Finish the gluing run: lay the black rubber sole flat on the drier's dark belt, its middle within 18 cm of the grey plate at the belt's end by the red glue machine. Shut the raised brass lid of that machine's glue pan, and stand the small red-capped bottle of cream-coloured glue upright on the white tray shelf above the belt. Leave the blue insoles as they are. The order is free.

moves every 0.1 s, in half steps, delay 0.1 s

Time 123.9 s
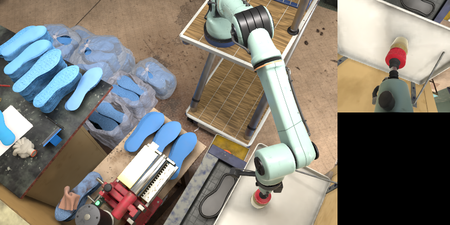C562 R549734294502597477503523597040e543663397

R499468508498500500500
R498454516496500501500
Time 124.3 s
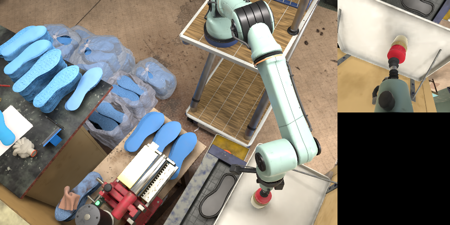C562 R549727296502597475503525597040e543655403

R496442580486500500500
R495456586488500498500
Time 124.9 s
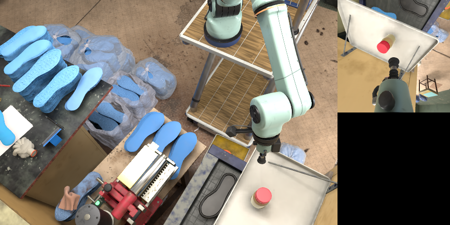C562 R547715317502593464503536593040e543635424

hold
hold
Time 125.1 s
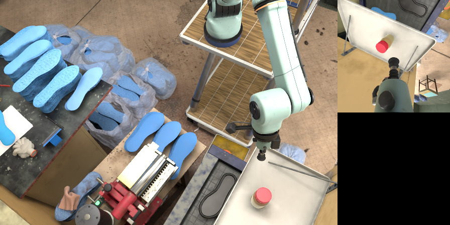C562 R547715318502593464503536593040e543634424

R500498502
hold
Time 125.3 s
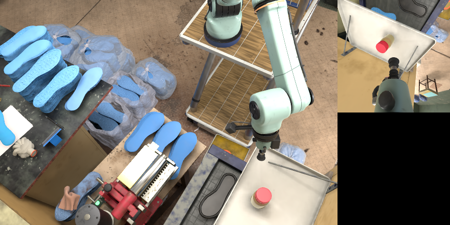C562 R547715318502593464503536593040e543634424

hold
hold
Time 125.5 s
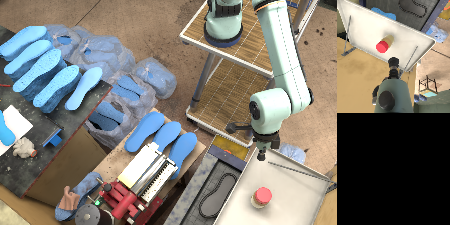C562 R547715318502593464503536593040e543634424

hold
hold
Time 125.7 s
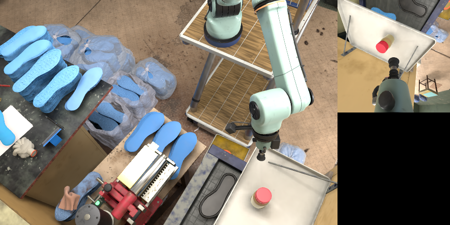C562 R547715318502593464503536593040e543634424

hold
hold
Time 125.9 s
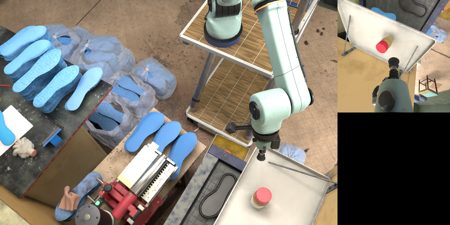C562 R547715318502593464503536593040e543634424

done
